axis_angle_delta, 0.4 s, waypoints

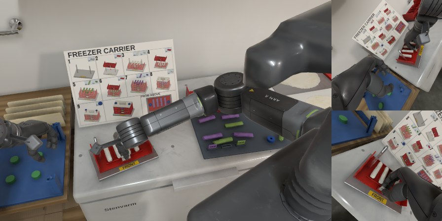R 490 66 46, -7 -3 -100, 99 -12 -7, 0, tips 15 40 124, 23 54 125, 6 54 125, -10 42 56, -22 42 51. L 514 282 193, 0 0 -100, -68 73 -1, 31, tips 15 -24 124, 23 -70 125, 6 -70 125, -10 -40 66, -21 -39 60. Base. Camera -43 246 782, 61 -39 -69, -54 -84 0

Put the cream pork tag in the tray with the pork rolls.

right position: -0.4 -0.1 -0.3; rotation: 0.23 -0.97 0.00 6.0; thumb: 0.2 1.4 -0.5; index: -0.1 -0.6 -0.2; middle: -0.1 -0.8 -0.4; ring: 0.0 0.0 0.0; little: 0.0 0.0 0.0
left position: 0.0 0.0 0.0; rotation: 0.91 0.21 0.37 0.1; gripper: 3.1; thumb: 0.0 0.0 0.0; index: 0.0 0.0 0.0; middle: 0.0 0.0 0.0; ring: 0.0 0.0 -0.1; little: 0.0 0.0 0.0
base: 0.0 0.0 0.0
